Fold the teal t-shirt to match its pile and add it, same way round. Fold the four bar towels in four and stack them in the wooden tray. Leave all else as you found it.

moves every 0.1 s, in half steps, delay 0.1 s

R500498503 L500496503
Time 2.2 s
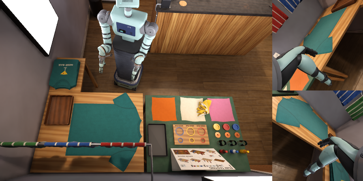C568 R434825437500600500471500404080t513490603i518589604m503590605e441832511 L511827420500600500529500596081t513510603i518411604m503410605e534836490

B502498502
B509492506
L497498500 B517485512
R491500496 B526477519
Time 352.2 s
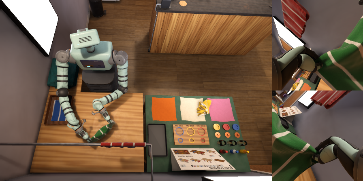C568 R421825268536585461557447437000t513533603i518544604m502540605e356801363 L460825303536585461443553562000t514464602i518453604m504454604e485824383

R476520530 L475520529
R478522528502500501500 L476522527502500501500
R478524528 L479524527
R478524528 L479526527502500501500
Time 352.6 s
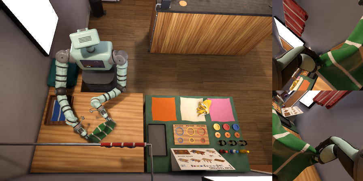C568 R415831274535585461557448437000t513533603i518544604m502540605e349807368 L454830309535585461442553563000t514464602i518453604m504454604e481827388

R480524528 L479526527
R479526527502500501500 L479526527502500501500
R479526527 L479526527
R480526528 L480528525e491508513
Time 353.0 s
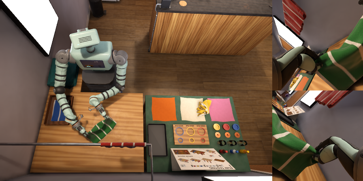C568 R410837280535586462557448437000t513533603i518544604m502540605e344811373 L449837315535586462442552563000t514464602i518453604m504454604e477830392

R481528526502498501500 L480528525502500501500e492506511
R480528525 L480528525
R480526525502500501500 L480528525500500503500
R480528525 L480528525
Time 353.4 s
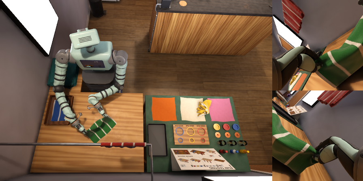C568 R405844286535586463558449436000t513533603i518544604m502540605e338816379 L444844321534586463442551564000t514464602i518453604m504454604e474832397

R481526526500500503500 L481528526502500501500
R481528526 L483528524
R481530523502500501500 L481528523502500501500e494502505
R482528522 L481530523e497500498
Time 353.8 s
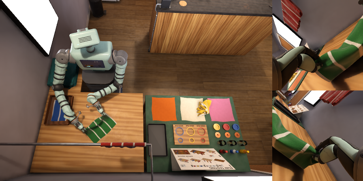C568 R401851290533587463559450436000t513533603i518544604m502540605e336818383 L440851325534587463441550564000t514464602i518453604m504454604e472834400

R483530524502500501500 L482530522502500501500e497498498
R483530524 L482530522502500504500e496498499
R483530524502500501500 L483530524e496498499
R481528523502500501500 L483528524502500501500e494498498
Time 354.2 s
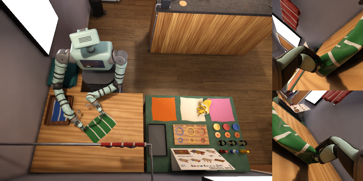C568 R396859295533587464559451435000t513533603i518544604m502540605e332820389 L435859330532588464441548564000t514464602i518453604m504454604e471833400

R480526525 L481526523502500501500e490498497
R480524525502500501500 L480526525e490498497
R479524527 L479524527502500501500e488496499
R480520528 L479520527e486496500
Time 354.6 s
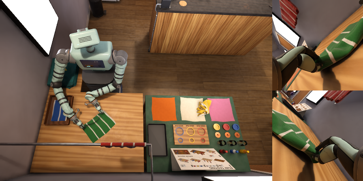C568 R392865300532588465559452435000t513533603i518544604m502540605e329821392 L431865335532588464441548565000t514464602i518453604m504454604e469833400

R484514523 L484514523e487498501
R488508516 L488510516e490498500
R495504511 L495504511
L499500504
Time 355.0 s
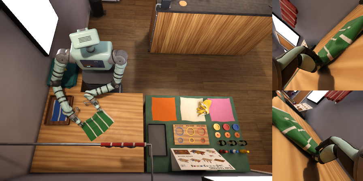C568 R388869305532588465559453435000t513533603i518544604m502540605e327822396 L426869340532588465441548565000t514464602i518453604m504454604e467833400

hold
hold
hold
R502496501
L504496501
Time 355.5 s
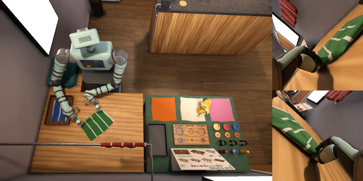C568 R387869305532588465559453435000t513533603i518544604m502540605e327822397 L426869340532588465440547565000t514464602i518453604m504454604e466833401

L506498499
hold
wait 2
R504496501t501511496i499494498m501495497 L503496502
R506494499t501506499i500498500m501500499 L504496501e504498491
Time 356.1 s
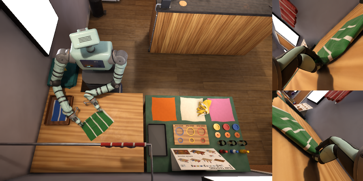C568 R387869305532588465559453435000t513533603i518544604m502540605e327822396 L427869340532588465440547565000t514464602i518453604m504454604e467833400

Rt500499501i500504501m501507500 L506496499t500494498i499505499m500502499e506496485
R504494498t500497501i500505501m501509500 L505494496t499503500i500499500m499497500e505496486
R504494498t500492501i500509501m501512500 L504494498t499509502i500495501m499494501e504496491
R506494499t500496501i500504501m500506501 L506496499e504496491
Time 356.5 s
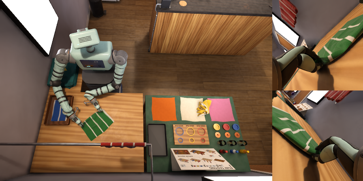C568 R388869304532588465559453435001t513532604i518547605m503545605e327822396 L427869339532588465440547565000t514465603i517453604m504453604e468832398

R506494499t500494500i500506500m500506500 L506494499t499509502i500493501m500494501e504494491
R506494499t500498500i500502500m500502500 L504494498t500505500i500497500m500497500e503496490
R506494499t500495500i500505500m500505500 L504496498t500506500i500495500m500495500e503496490
Rt500498500i500502500m500502500 L506496499t500502500i500499500m500498500e504496491
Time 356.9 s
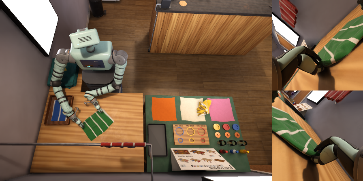C568 R389868303532588465559453435015t513525604i518554605m503554605e327822395 L428868338532588465440547565016t513475604i518446605m503446605e469831397

R503494500t500494500i500505500m500505500 L506494499t500505500i500495500m500495500e503496492
R506494499 L503494500
R504494501
hold
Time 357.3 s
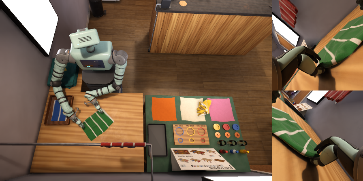C568 R389868303532588465559453435025t513520604i518558606m503558605e328822395 L428868338532588465440547565026t513480604i518442605m503441605e470831395

L502498501
hold
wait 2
R503498500
hold
